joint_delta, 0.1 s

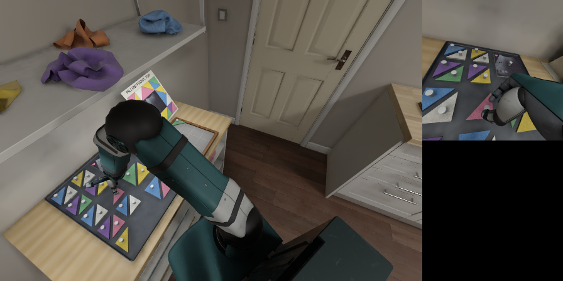R joints -30 37 111 3 39, 514 306 54, -22 31 -92, 97 -2 -24, 11, tips 15 29 124, 15 65 125, 7 44 74. Torso joints 641. Base. Camera 4 129 769, 54 -37 -76, -56 -83 0

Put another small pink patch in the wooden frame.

R500514500486500501t500500500i500500500m500500500 B500500500
